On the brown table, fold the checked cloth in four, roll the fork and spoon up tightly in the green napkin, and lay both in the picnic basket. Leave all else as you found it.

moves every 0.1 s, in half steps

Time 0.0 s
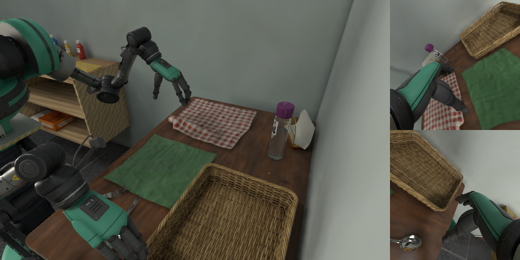C534 R456612318499600500591501458096t515488623i521606624m504606625r487607622l472604602e357595309 L474589434500600500409500542096t515512623i521394624m504394625r487393622l472396602e404598481

hold
B500502500
B499507500
B498514499
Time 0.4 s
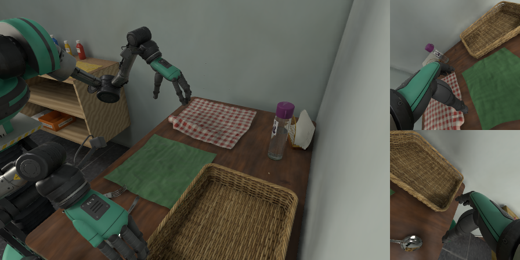C534 R457613319499600500591501458096t515488623i521606624m504606625r487607622l472604602e358595310 L474589435500600500409500542096t515512623i521394624m504394625r487393622l472396602e404598482

B497521498
B496528498
B495534498
B495539498
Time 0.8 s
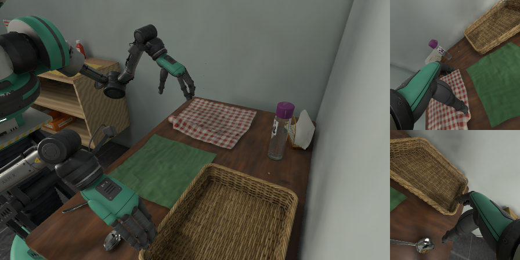C534 R460613330499600500591501458096t515488623i521606624m504606625r487607622l472604602e360595321 L478589446500600500410500543096t515512623i521394624m504394625r487393622l472396602e408598492

B495544497
L500500502 B494549497
B493553497
B492555497
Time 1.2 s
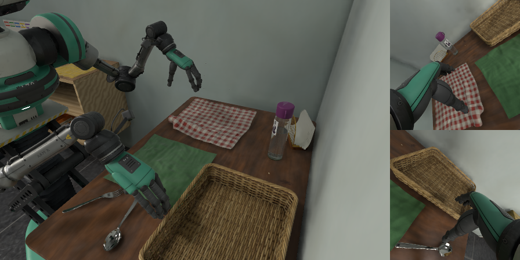C534 R466613349499600500590501457096t515488623i521606624m504606625r487607622l472604602e366595340 L485589465500600500410500544096t515512623i521394624m504394625r487393622l472396602e415598511

B492557497
B492559496
B492559496
B493558496
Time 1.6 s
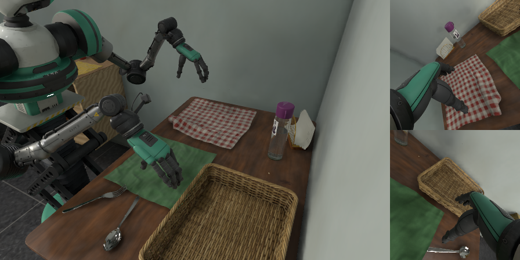C534 R472613372499600500590501456096t515488623i521606624m504606625r487607622l472604602e372595363 L492589487500600500411500545096t515512623i521394624m504394625r487393622l472396602e423598533

B493557497
B493555497
B493551497
B494547497
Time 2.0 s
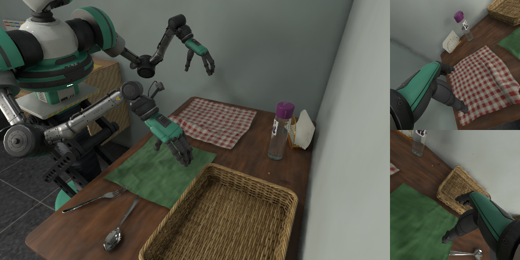C534 R479612392499600499589501455096t515488623i521606624m504606625r487607622l472604602e379595384 L500589508500600500411500545096t515512623i521394624m504394625r487393622l472396602e431598554

B494542498
B495537498
B496531498
B497525498
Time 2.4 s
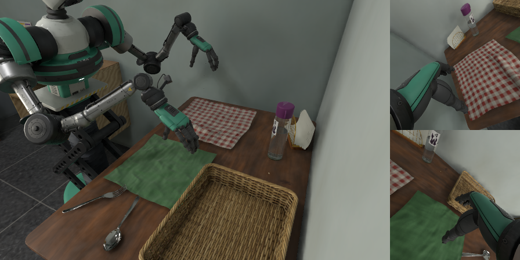C534 R483612405499600499589501454096t515488623i521606624m504606625r487607622l472604602e384595399 L505589521500600500411500546096t515512623i521394624m504394625r487393622l472396602e437598569

B497518499
B498511500
hold
hold
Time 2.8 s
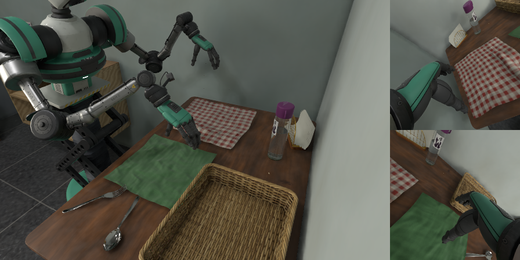C534 R484612409499600499589501454096t515488623i521606624m504606625r487607622l472604602e385595404 L506589524500600500411500546096t515512623i521394624m504394625r487393622l472396602e439598574

hold
hold
hold
hold
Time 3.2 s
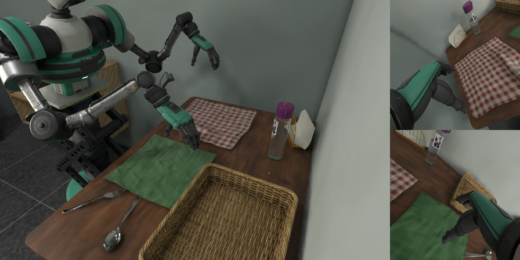C534 R484613409499600500589501454096t515488623i521606624m504606625r487607622l472604602e385595404 L506589524500600500411500546096t515512623i521394624m504394625r487393622l472396602e439598574

E490495
E466483
E437469
E419460
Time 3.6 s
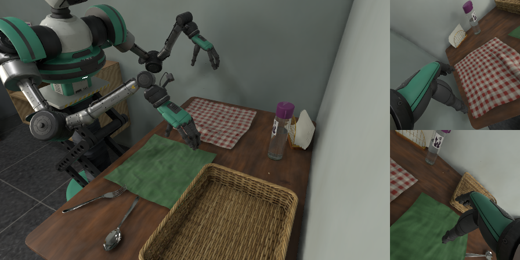C534 R484613409499600500589501454096t515488623i521606624m504606625r487607622l472604602e385595404 L506589524500600500411500546096t515512623i521394624m504394625r487393622l472396602e439598574

E422461
E446473
hold
hold
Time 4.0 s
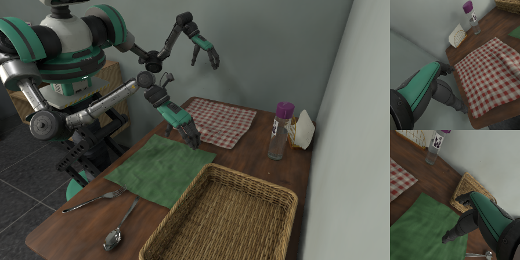C534 R484613409499600500589501454096t515488623i521606624m504606625r487607622l472604602e385595404 L506589524500600500411500546096t515512623i521394624m504394625r487393622l472396602e439598574

hold
hold
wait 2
R496502527498500496500t500502501i500498501m500497500r500497500l500498501 L498514505t500498501i500502501m500503500r500503500l500502501
R492506558496500493500t500508501i500492501m500492500r500492500l500494503 L498530510t500492501i500508501m500508500r500508500l500506503
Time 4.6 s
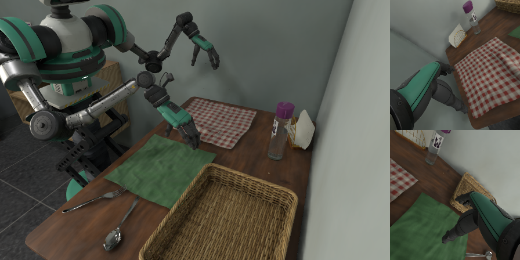C534 R484613409499600500589500454096t515488623i521606624m504606625r487607622l472604602e385596405 L506589524500600500411500546096t515512623i521394624m504394625r487393622l472396602e438599574

R490512590495500491500t500511501i500489501m500488500r500488500l500492504 L497544515t500489501i500511501m500512500r500512500l500508504
R488514607495502489500t500512500i500488500m500488500r500488500 L494552519t500488500i500512500m500512500r500512500
R485516616494502488500t500511500i500490500m500489500r500489500l501495502 L494556519t500488500i500511500m500512500r500512500l501505502
R485516616494500488500t500510501i500495501m500497500r500494500l501494503 L494556519500502500500t500488500i500511500m500512500r500512500l501508503
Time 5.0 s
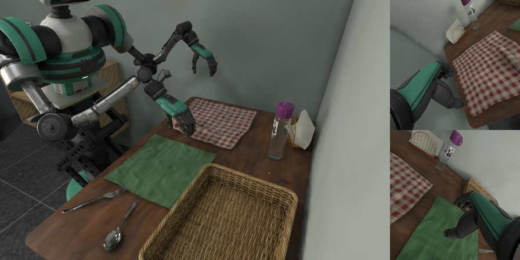C534 R482616431508600495588491454072t515503624i521590625m504591625r488591622l472595607e384601412 L505600528500600500411500546071t515497624i521410625m504410625r488410622l472405607e430603576

R487516615494500488500t500503500i500499500m500499500r500499500l500494502 L496556518t500486500i500512500m500512500r500512500l500512503
R488514616494500488500t500505500i500499500m500499500r500499500e510516546 L497558520t500494500i500507500m500507500r500507500l500511502
R488514616494502488500t501515499i500493500m500495500e512512550 L497558520t500491500i500504500m500502500r500505500l500508500
R487516615495502489500t500499500i500499500m500497500e513512556 L495558521t500501500i500502500m500502500r500502500l500500499
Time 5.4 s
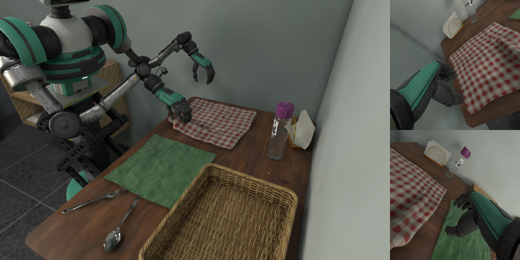C534 R480619455517598490587480454059t515513625i521586626m504588625r488588622l472589609e386605422 L505612532500600500412500547049t515485624i521421626m504420625r488421622l473419610e421607578

R485516616495500489500m500499500e511510562 L494558519t500497500i500504500m500504500r500503500l500503500
R486516613494500488500e520500553 L494556519502502499500t500490498i500507499m500504499
R489512598495500489500e530484532 L497546515t500499500i500502500m500502500
R491510574498500492500e535476516 L497538513t500494500i500504500m500503500l500502500
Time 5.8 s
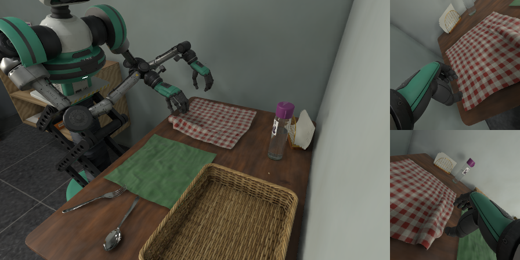C534 R477622478525596486584471455064t515508625i521587626m504587625r488588622l472589609e390605433 L504624536500600500412500547038t515478624i521427625m504424625r488424622l473421609e413609579

R494504541500500496500e523482506 L498522505t500504501i500498501m500500501
Li500498500
R500500500 Lm500499500
hold
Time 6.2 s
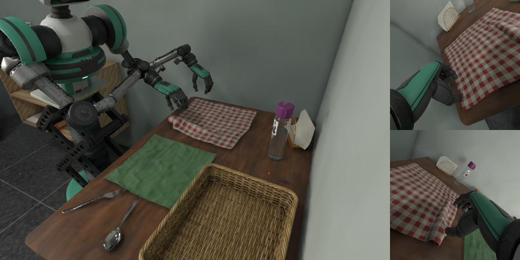C534 R477622483528595486584469455064t515507625i521587626m504587625r488588622l472589609e393603434 L503627536500600500412500547042t515481625i521425625m504425626r488424622l472422609e411609579

L500498500
hold
L500498500
hold
L500498500
L500498500
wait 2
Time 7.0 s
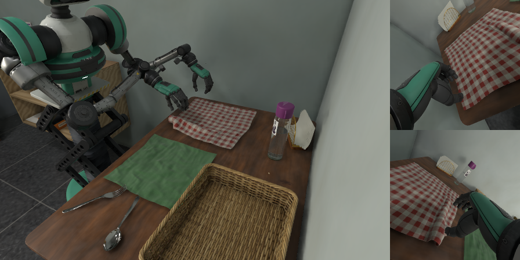C534 R477623483527595486584469455064t515507625i521587626m504587625r488588622l472589609e393603433 L503626536500600500412500547042t515482625i521425625m504425625r488424622l472422609e412609579

R508508485e505492484 L500508500
R516520469e508484467 L500518500
R525530453e502488461 L499528498
R528534445e494496467 L500534500
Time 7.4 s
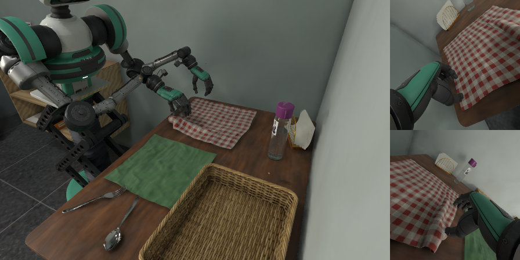C534 R480627476527595486584469455064t515507625i521587626m504587625r488588622l472589609e394601428 L503630536500600500412500548042t515482625i521425625m504425625r488424622l472422609e410610579

R526538446498500501500e491500473 L498544501
R523538457 L498548501
R514538475 L498544501
R505536488 L500536500
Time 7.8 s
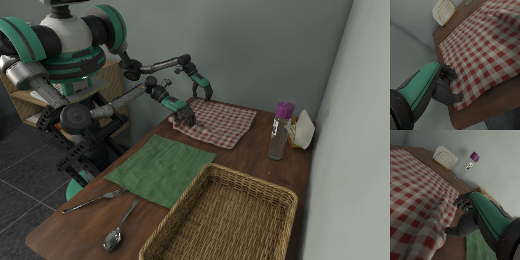C534 R484635468527595485584469455064t515507625i521587626m504587625r488588622l472589609e392601424 L503640536500600500412500547042t515482625i521425625m504425625r488424622l472422609e407611578

R501530497 L500522500
R500522500 L500512500
R498512501 L500504500
L500502500
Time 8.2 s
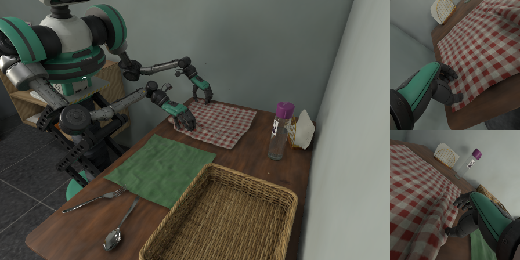C534 R484639468527595485584469455064t515507625i521587626m504587625r488588622l472589609e391602425 L503642536500600500412500548042t515482625i521425625m504425625r488424622l472422609e406611577

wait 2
R500500500 L500500500
R500502500 L500502500
R502504499 L500504500
R502506499 L500504500
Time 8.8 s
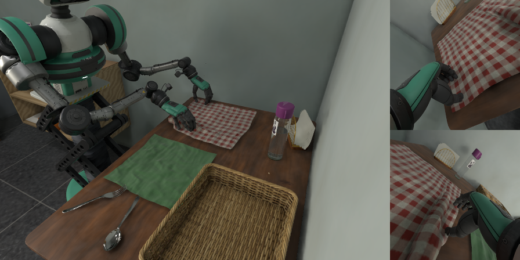C534 R484640468527595485584469455064t515507625i521587626m504587625r488588622l472589609e391602425 L503643536500600500412500547042t515482625i521425625m504425625r488424622l472422609e406611577

R502506499t500499500 L500506500
hold
hold
L500504500
hold
Rt501498500
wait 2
R498506496
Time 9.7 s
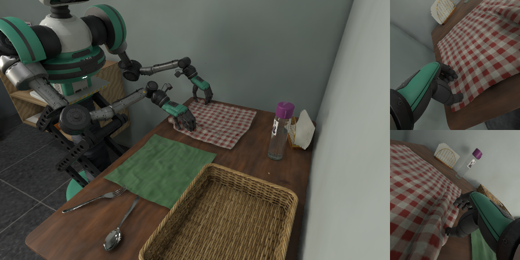C534 R485640468527595485584470455064t515507624i521587626m504587625r488588622l472589609e391602425 L503643536500600500412500547042t515482625i521425625m504425625r488424622l472422609e406611577

R496506493t501498500 Lt500499499
R492506488 Lm499500500
R490506485t500497500
R489506483 L500506500
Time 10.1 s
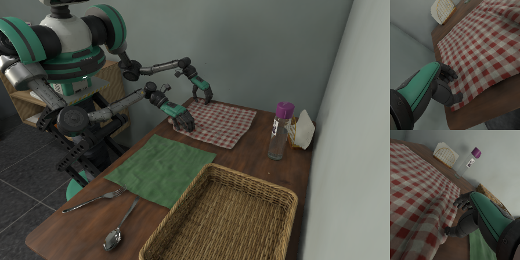C534 R483640466527595486584469455064t517508625i521587626m504587625r488588622l472589609e389603423 L503643536500600500412500547041t515481624i521425625m503425625r488424622l472422609e406611577

R489506483t499497500 Lt500501501
R490506485t498497500 Lm500499501
R491506487t497496500 Li501499501
R493506490
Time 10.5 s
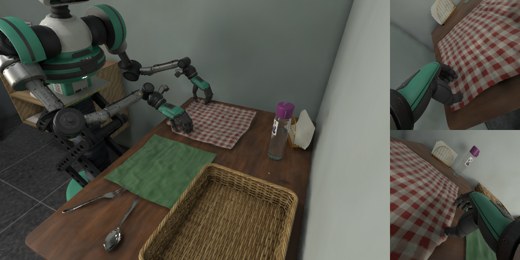C534 R481640464527595485584469455065t516507625i521587626m504587625r488588622l472589609e387603421 L503642536501600500412500547041t515481624i521425626m504425625r488424622l472422609e406611577

Rt497496499
Lm500499500
L498506501i500498500
Rt498497500 Lt500501500
Rt499506501i500496500m500494500r500495500l500493500
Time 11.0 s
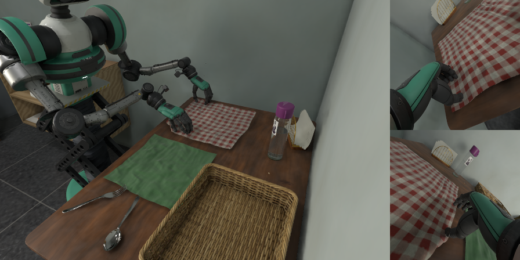C534 R481640463527595485584469455065t515506624i521587626m504586625r488587622l472589609e387603420 L503642536501600500412501547042t515481624i521425626m504424625r488424622l472422609e406611577

Rt500512501i500491500m500489500r500489500 Lm501499500
R501506497t500511500i500490500m500494500r500490500l500494500 Li500499499
Rt500503500i500496500m500495500r500495500l500495500
Rt500502500i500497500r500498500
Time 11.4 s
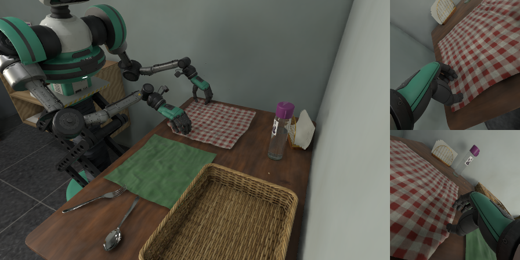C534 R481640463527595485584469455045t515517624i521578626m504577625r488577622l472579609e387603420 L503643536500600500412500547043t515482624i521424625m505424625r488424622l472422609e406611577

Rt500504499i500496499r500494500l500493500 Lm500500501
Rt500501500i500498500m500499500r500499500l500499500 L500504500i500501501
hold
R500494500 L500496500m499500500
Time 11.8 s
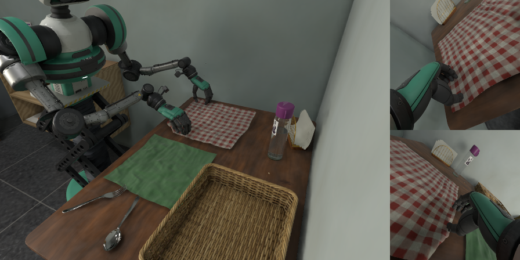C534 R481640463527595485584469455042t515519624i521575626m504576625r488575622l472577609e387603420 L503642536500600500412500547043t515482624i521424626m505425626r488424622l472422609e406611577

R498484501 L500482500
R501470502501500502500 L512462496
R507458501502500504500 L526444489
R521452496506500508500 L546442476
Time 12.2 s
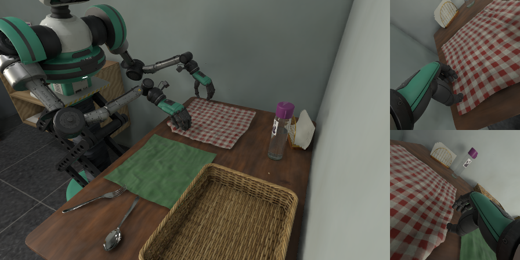C534 R481635463526596485584471455042t515518624i521575626m504576625r488576622l472578609e388603420 L506636535500600500412500547043t515482624i521425626m504425625r488424622l472422609e411610577

R539454493510500515500 L570454466498500501500
R557462489512500523500 L586468458
R571472489514500527500e561454527 L593472457
R569478489514500527500e560446525 L585474461
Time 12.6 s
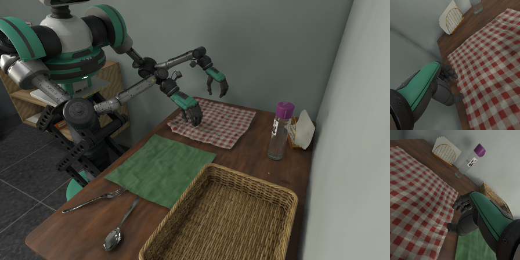C534 R493627461509599495588490453042t515518624i521575626m504576625r488576622l472578609e397596424 L525627527499600500412499548043t515482624i521425626m504425625r488424622l472422609e429607571

R556482491513500520500e552442518 L570478466
R537486492509500513500e534454509 L546486476
R516492496 L520492487
hold
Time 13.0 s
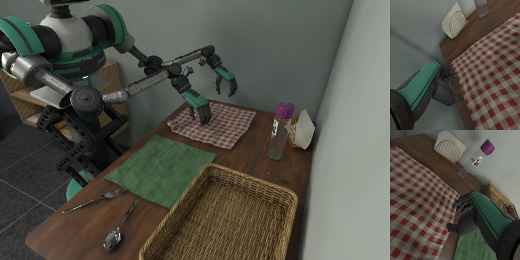C534 R500625460500600500588500452042t515518624i521575626m504576625r488576622l472578609e405587427 L533625522499600500412499547043t515482624i521425626m504424625r488424622l472422609e439602565

hold
hold
hold
hold
R499500498 L498502501
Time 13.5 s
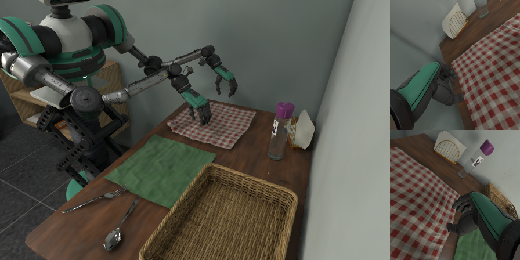C534 R500625460500600500588500452042t515518624i521575626m504576625r488576622l472578609e405587427 L533625522500600500412500547043t515482624i521425626m504424625r488424622l472422609e439603565

hold
hold
hold
R492530497e495502487 L496530500
R485560492e488510481 L492558502
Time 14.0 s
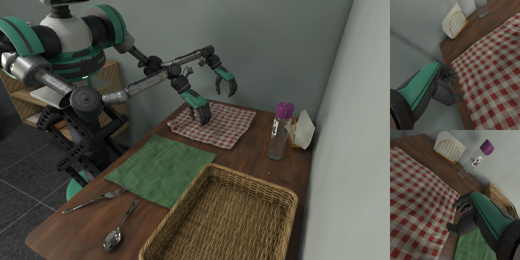C534 R499627460500600500588500452042t515518624i521575626m504576625r488576622l472578609e405587426 L533627522500600500412500547043t515482624i521425626m504424625r488424622l472422609e438603565

R484572490e484518486 L490572503
R487564493 L493562504
R492554497 L495554503
R496542497 L496542502
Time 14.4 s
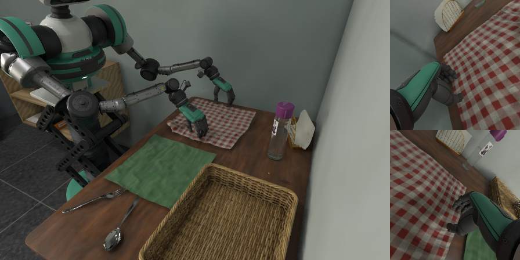C534 R496641458500600500588500452042t515518624i521575626m504576625r488576622l472578609e402591425 L531641523500600500412500547043t515482624i521425626m504424625r488424622l472422609e433606565

R500522500 L500522500
L500508500
R500506500501502502500 Lt500499500
R500506500 L500506500501502502500
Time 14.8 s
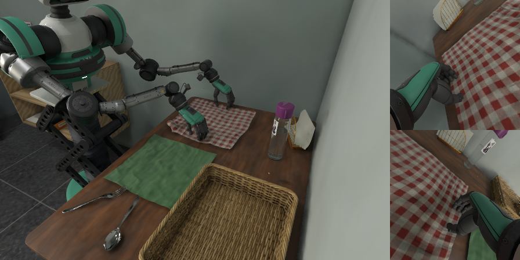C534 R496643458500600500588500452042t515518624i521575626m504575625r488576622l472578609e402591425 L531643523500600500412501547042t515482624i521425626m504425625r488424622l472422609e433607565

hold
Ri500500499 Lm501500501
Rt500503500i500496499m500497500r500497500l500496500 Lt500497500i500504500m501502501r500503500l500502500
Rt500505500i500495500m500495500r500495500l500494500 Lt500495500i500506500m500505500r500505500l500504500
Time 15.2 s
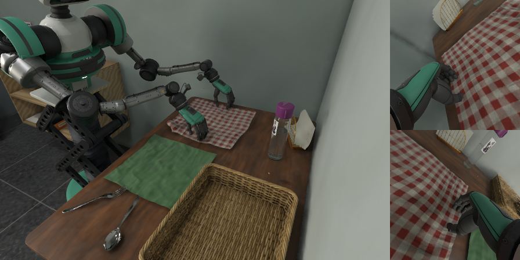C534 R496643458500600500588500452040t515519624i521573625m504574625r488574622l472575609e402591425 L531643523500600500412500548039t515481625i521427626m504426625r488426622l472424609e433607565

Rr500495500l500494500 Lt500495500i500506500m500505500r500505500l500504500
Rt500505500i500496500m500496500r500495500l501494500 Lt500495500i500506500m500505500r500505500l500504500
Rt500505500i500495500m500496500r500495500l501495500 Lt500495500i500506500m500505500r500505500l500505500
Ri500495500m500496500r500495500l500495500 Lt500495500i500506500m500505500r500505500l500505500
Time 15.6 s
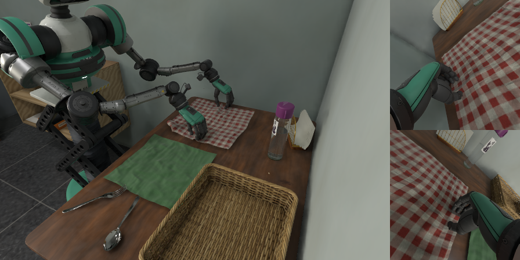C534 R496643459500600500588500452031t514523624i521568625m504569625r488568622l473568609e402591425 L531643523500600500412500548028t515476625i521433626m504432625r488431622l472429609e433607565

Rt501505500i500495500m500496500r500495500l500495500 Lt500495500i500507500m500505500r500505500l500505500
Rt501505500i500495500m500496500r500495500l500495500 Lt500494500i500507500m500505500r500505500l500505500
Rt501505500i500495500m500496500r500495500l500495500 Lt500494500i500508499m500505500r500505500l500506500
Rt500505500i500495500m500496500r500495500l500496500 Lt500494500i500509499m500505500r500505500l500506500
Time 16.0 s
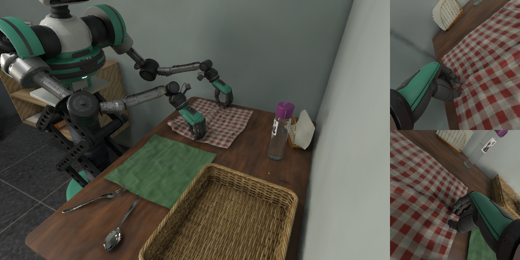C534 R496643459500600500588500452019t515528625i521561625m504563625r488561622l472561609e402591425 L531643523500600500412500548013t515469625i521442626m504440625r488439622l472437609e433607565

Rt500505500i500495500m500496500r500495500l500495500 Lt500494500i500506500m500505500r500505500l500506500
Rt500505500i500495500m500496500r500494500l500495500 Lt500494500i500506500m500505500r500505500l500506500
Rt500506500i500495500m500496500r500494500l500495500 Lt500494499i500506499m500505500r500505500l501506500
Rt500506500i500494500m500496500r500494500l500495500 Lt500493499i500507498m500505500r500505500l501506500
